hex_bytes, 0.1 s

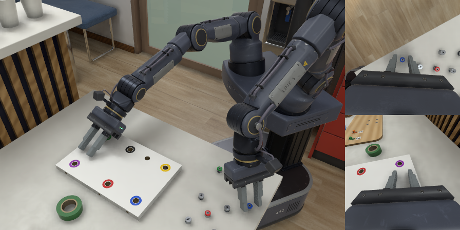R -251 656 642, -57 53 -63, -74 0 67, 30. L 196 663 460, 13 93 -33, -93 0 -37, 30. Camera 687, 0 63 77, 100 0 0

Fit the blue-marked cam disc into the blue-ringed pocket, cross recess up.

800800800800800800B917F5803809800800800BA0
